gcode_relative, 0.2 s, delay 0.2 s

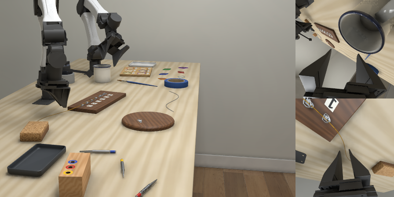R 199 -495 39, -8 -8 -99, 71 -71 0, 24. L 215 37 109, 33 -73 -60, 52 67 -52, 75. Camera 753 -1812 432, -18 95 -26, 98 19 1

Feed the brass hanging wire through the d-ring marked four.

T1 G91 G1 X0.6 Y-0.4 Z-0.9 A0.1 B-0.4 C-0.9 S24.0
